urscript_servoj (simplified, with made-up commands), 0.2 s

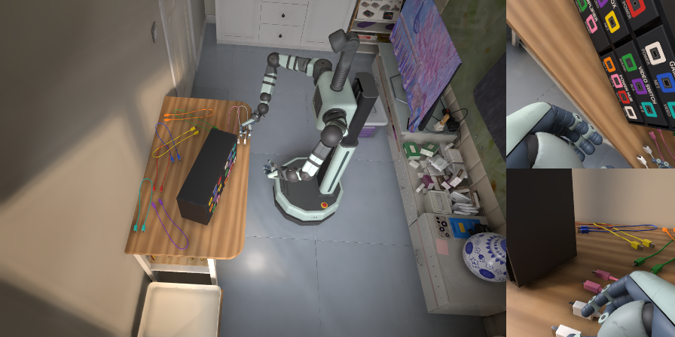R joints 83 35 48 104 -16 31 -28, 507 -23 38, 8 75 -66, 99 -11 0, 12, tips 12 22 105, 13 57 105, 5 37 62, -8 34 55. L joints 154 38 -41 120 -43 -22 51, 416 305 219, 27 -95 -19, -43 -29 86, 24, tips 12 -21 104, 18 -58 106, 3 -57 105, -10 -58 102. Torso joints 714. Base. Camera 634 1270 1658, -8 -54 -83, -100 7 5
right: servoj([1.4405, 0.6118, 0.8436, 1.8162, -0.2838, 0.5328, -0.4962])
right: rq_move(216)
right: set_thumb([0.012, 0.022, 0.105])
right: set_index([0.013, 0.057, 0.105])
right: set_middle([0.005, 0.037, 0.062])
right: set_ring([-0.008, 0.034, 0.055])
left: servoj([2.6962, 0.6574, -0.7167, 2.0986, -0.7528, -0.3867, 0.8966])
left: rq_move(180)
left: set_thumb([0.012, -0.021, 0.104])
left: set_index([0.018, -0.058, 0.106])
left: set_middle([0.003, -0.057, 0.105])
left: set_ring([-0.010, -0.058, 0.102])
set_torso([0.714])
set_base([0.000, 0.000, 0.0000])

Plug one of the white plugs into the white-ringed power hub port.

right: servoj([1.4014, 0.5652, 0.8437, 1.7450, -0.3016, 0.5118, -0.4930])
right: rq_move(217)
right: set_thumb([0.012, 0.022, 0.104])
right: set_index([0.012, 0.057, 0.106])
right: set_middle([0.005, 0.037, 0.063])
right: set_ring([-0.008, 0.034, 0.056])
left: servoj([2.6971, 0.6566, -0.7175, 2.0998, -0.7530, -0.3865, 0.8961])
left: rq_move(181)
left: set_thumb([0.013, -0.021, 0.104])
left: set_middle([0.004, -0.057, 0.105])
